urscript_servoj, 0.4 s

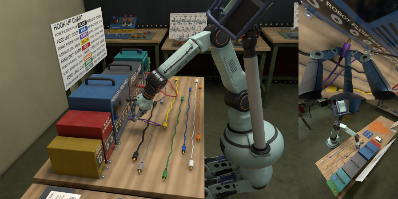R joints -33 6 105 -44 43 147, 498 189 77, 49 -14 -86, 0 -99 16, 9, tips 0 -27 146, 5 1 147, -5 2 147. Torso joints 82. Base. Camera 200 1225 719, 19 -87 -46, -98 -18 -5
servoj([-0.5687, 0.1093, 1.8398, -0.7672, 0.7572, 2.5682])
rq_move(239)
set_thumb([0.000, -0.027, 0.146])
set_index([0.005, 0.001, 0.147])
set_middle([-0.005, 0.002, 0.147])
set_torso([0.082])
set_base([0.000, 0.000, 0.0000])

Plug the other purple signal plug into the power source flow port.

servoj([-0.5533, 0.1379, 1.7936, -0.7717, 0.7565, 2.5695])
rq_move(213)
set_thumb([0.000, -0.006, 0.138])
set_index([-0.022, -0.013, 0.125])
set_middle([0.023, -0.013, 0.124])
set_base([0.000, 0.000, 0.0002])
